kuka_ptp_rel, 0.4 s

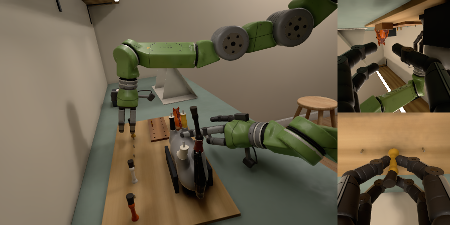R joints 18 51 20 26 151 102 49, 714 -388 56, 21 -2 -98, 15 99 1, 4, tips 18 -11 146, 18 10 147, -18 5 145, -18 -5 145. L joints -29 7 -4 101 73 -56 -138, 492 -209 78, 35 -91 -22, 94 34 8, 21, tips 18 4 145, 18 -33 147, -18 -33 146, -18 107 124. Torso joints 663. Base. Camera 733 260 359, -24 -89 -38, -94 31 -12

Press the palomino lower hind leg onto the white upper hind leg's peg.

R: PTP_REL {A1 -4.89, A2 -11.71, A3 14.70, A4 6.75, A5 -7.46, A6 13.26, A7 -1.95}
R: GRIP(0.0)
L: GRIP(21.7)
